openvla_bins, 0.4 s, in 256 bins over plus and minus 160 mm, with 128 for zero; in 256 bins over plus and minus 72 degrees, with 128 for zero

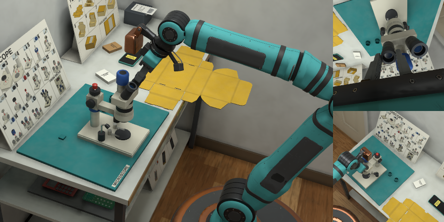R -82 -118 1537, -48 58 66, -38 55 -75, 32. Camera 1158, 10 -78 -62

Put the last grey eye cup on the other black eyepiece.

126 129 129 128 128 128 51
